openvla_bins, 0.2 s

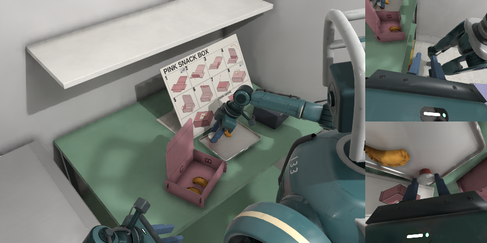R 120 52 1329, -44 69 58, -2 64 -77, 42. L -23 269 828, 67 13 73, 58 53 -62, 26. Base. Camera 1727, 0 -77 -64

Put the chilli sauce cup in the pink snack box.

129 118 120 128 128 128 88 128 128 128 128 128 128 60 128 128 128
